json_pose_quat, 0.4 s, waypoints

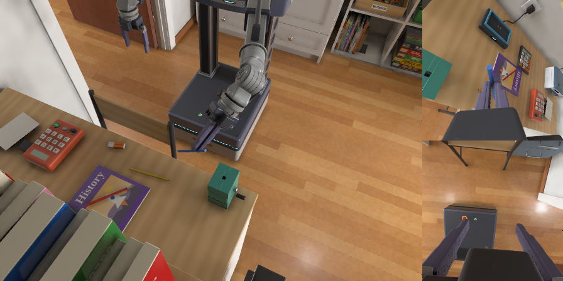R 465 -178 914, 0 0 -100, 0 -100 0, 80. L 831 283 987, 63 -35 -69, 34 -68 65, 7. Camera 1251 530 1729, -51 -25 -82, -43 90 0
{"right": {"position": [0.465, -0.178, 0.914], "rotation": [0.000, 1.000, 0.000, 0.000], "gripper": 0.080}, "left": {"position": [0.831, 0.283, 0.987], "rotation": [0.286, 0.875, 0.284, 0.269], "gripper": 0.007}}

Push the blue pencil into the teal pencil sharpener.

{"left": {"position": [0.825, 0.329, 0.992], "rotation": [0.149, 0.902, 0.145, 0.378], "gripper": 0.000}}
